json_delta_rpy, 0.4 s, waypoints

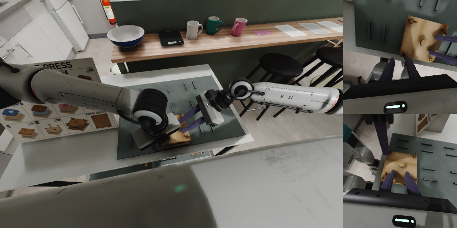R 355 -102 75, 0 66 -75, 100 0 0, 38. L 281 3 79, 0 0 -100, 35 -94 0, 37. Base. Head -10 57. Camera 137 -13 528, 53 -10 -84, -18 -98 0

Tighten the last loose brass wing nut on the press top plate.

{"right": {"position": {"x": -1.5, "y": -1.8, "z": -11.8}, "rotation": {"roll": -1.3, "pitch": 0.2, "yaw": 0.2}, "grip": 0.30}, "left": {"position": {"x": 8.2, "y": 28.0, "z": -1.4}, "rotation": {"roll": 0.0, "pitch": 0.3, "yaw": 0.0}}, "head": {"pan": 0.1, "tilt": -0.1}}
